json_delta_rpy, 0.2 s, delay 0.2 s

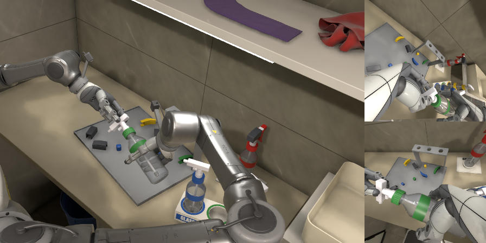R 495 15 194, -59 47 -65, 77 10 -63, 60, tips 12 13 134, 24 89 135, 6 89 135, -11 90 131. L 518 139 249, -2 -97 -23, -70 -15 70, 10, tips 16 -35 134, 26 -62 135, 8 -61 135, -11 -47 60. Base. Camera 29 -606 976, 55 55 -63, 76 -65 10

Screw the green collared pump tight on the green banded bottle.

{"left": {"position": {"x": -1.5, "y": 0.2, "z": 0.1}, "rotation": {"roll": 1.3, "pitch": 20.2, "yaw": 5.9}, "grip": 0.00}}
